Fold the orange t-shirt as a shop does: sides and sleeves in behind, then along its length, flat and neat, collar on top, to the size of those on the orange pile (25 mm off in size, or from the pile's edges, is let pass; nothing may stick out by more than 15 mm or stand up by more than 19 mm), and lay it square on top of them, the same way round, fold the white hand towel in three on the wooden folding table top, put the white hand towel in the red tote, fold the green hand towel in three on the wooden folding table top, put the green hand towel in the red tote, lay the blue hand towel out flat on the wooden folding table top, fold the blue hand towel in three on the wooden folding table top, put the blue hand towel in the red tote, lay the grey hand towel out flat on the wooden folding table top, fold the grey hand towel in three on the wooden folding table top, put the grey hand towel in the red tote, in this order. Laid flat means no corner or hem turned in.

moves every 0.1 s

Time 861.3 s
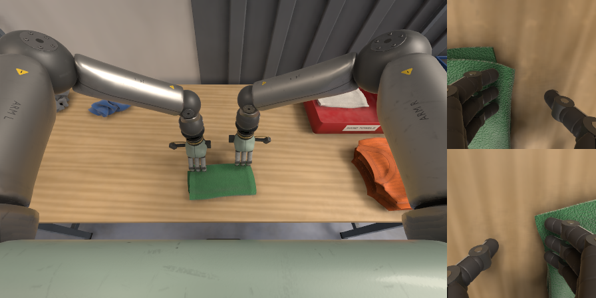C558 R520665347501600500499500400056t500463645i523536647m500536647r477535646e572546321 L475665342500600500500500600055t500537645i523465647m500464647r477465647e422546320 E500557

R500500499r500501500
L500500500
hold
R500500499 L500500499
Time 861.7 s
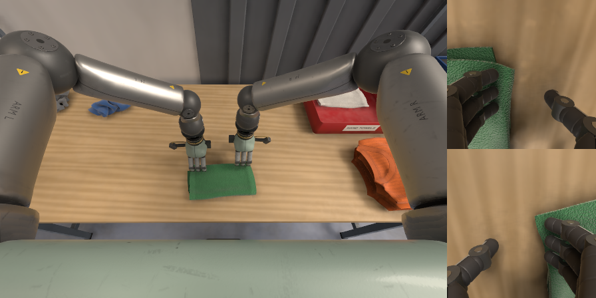C558 R520665347501600500499500400056t500463645i523536647m500536647r477535646e572546321 L475665342500600500500500600055t500537645i523464647m500464647r477465647e422546320 E500557

L500501499
R500500499
R500500499
Rr500501500
R500500499
L500500499
R500500499
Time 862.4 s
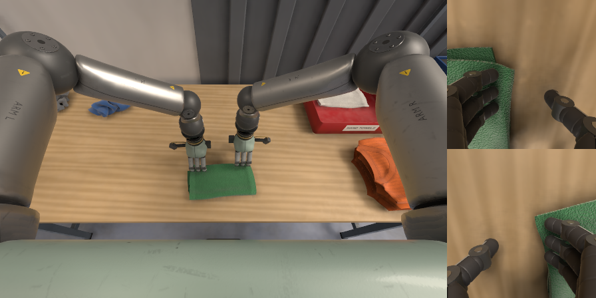C558 R520666347501600500500500400056t500463645i523536647m500536647r477536646e571547321 L475666342500600500500500600055t500537645i523464647m500464647r477464647e422546320 E500557

hold
Rm500499500
hold
R500495498 L500495499
R500486497 L501486498
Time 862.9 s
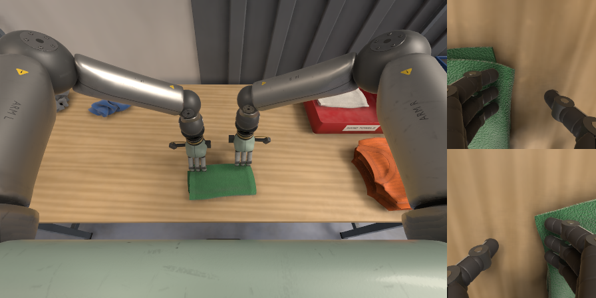C558 R520664347501600500500500400055t500463645i523536647m500536647r477536646e572546321 L475664342500600500500500600055t500537645i523464647m500464647r477464647e422546320 E500557

R500480495501500501500 L502480495
R500477492 L502477492501500500500
R501479487504500500500 L503479488504500500500
R501484482509500500500 L504483483509500500500
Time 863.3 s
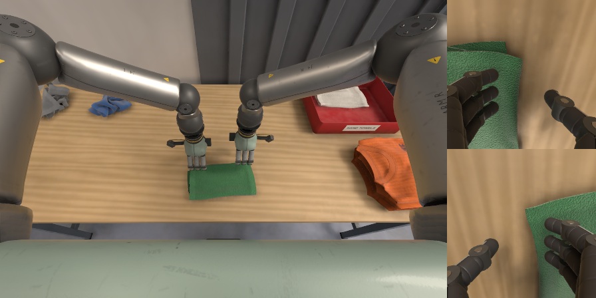C558 R520656344500600503500503400055t500463645i523536647m500535647r477536646e576540320 L476656339500600503500497600055t500537645i523464647m500464647r477464647e419540319 E500557

R500488477513500500500 L504487479514500500500
R500491474515500500500 L505491476515500500500
R500493474515501500500e497494500 L505493475515500500500
R501494475514501500500e491496501 L505494476515500500500
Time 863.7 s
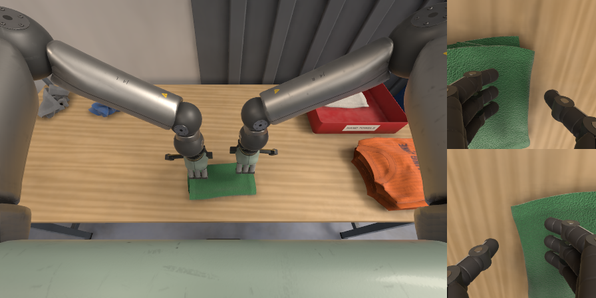C558 R520652333500596527499527404055t500463645i523536647m500535647r477536646e578537319 L478652329500596527500473596055t500537645i523464647m500464647r477464647e420537319 E500557

R500494477513500500500e487498502 L505495479513500500500e523498505
R500495480510500500500 L504496482509500500500
R500497486506500500500 L503496487506500500500
R500499493 L501498493
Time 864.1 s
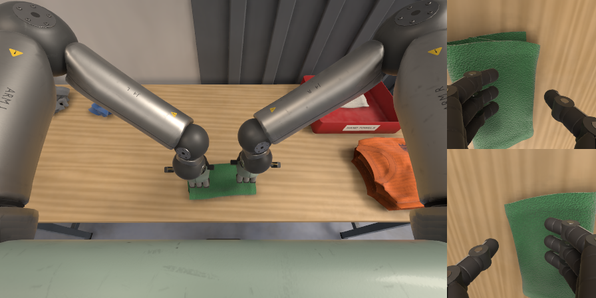C558 R520650326500592539499539408055t500463645i523536647m500535647r477536646e572536320 L480650323501592539500461592055t500537645i523464647m500464647r477464647e429537321 E500557

hold
hold
hold
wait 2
R500499500 L500500500
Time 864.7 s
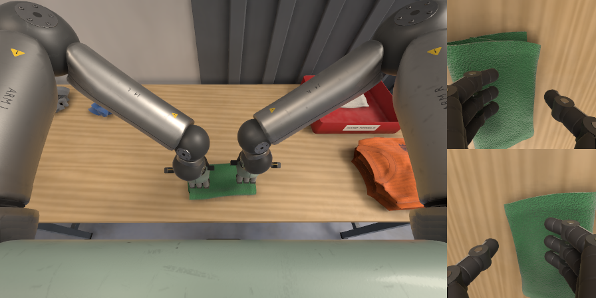C558 R520650326500592539499539408055t500463645i523536647m500535647r477536646e572536320 L480650323500592539500461592055t500537645i523464647m500464647r477464647e429537321 E500557

R500500501 L500500501 B498500500
R500500502 L500500502 B497500500
R500499502 L500499502 B496500500
R500498502 L500498502 B496500500
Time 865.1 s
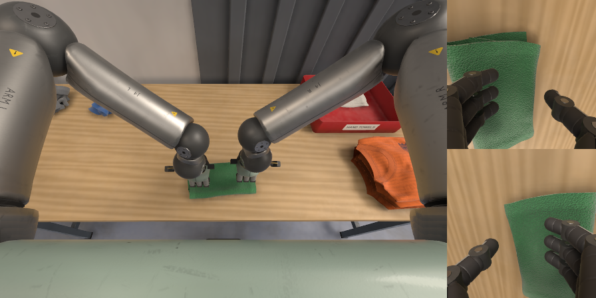C558 R520650327500592539499539408055t500463645i523536647m500535647r477536646e573536320 L480650324500592539500461592055t500537645i523464647m500464647r477464647e429537321 E500557

R500499504 L500499503 B495500500
R500500505 L500500505 B495500500
R500500506 L500500506 B494500500
R500499506 L501499506 B493500500
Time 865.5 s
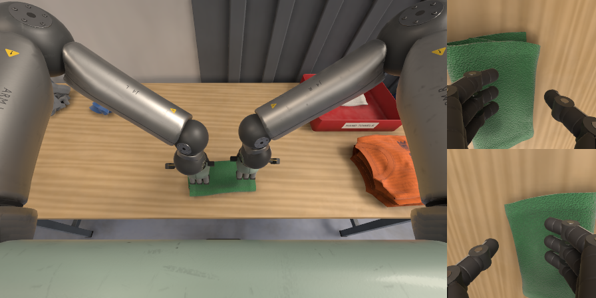C558 R520650330500592539499539408055t500463645i523536647m500535647r477536646e574536320 L480650327500592539500461592055t500537645i523464647m500464647r477464647e427537321 E500557

R500499507501500500500 L501499507 B492500500
R500499507 L500499507 B491500500
R500499508 L500499508 B490500500
R500499509 L500499509 B490500500
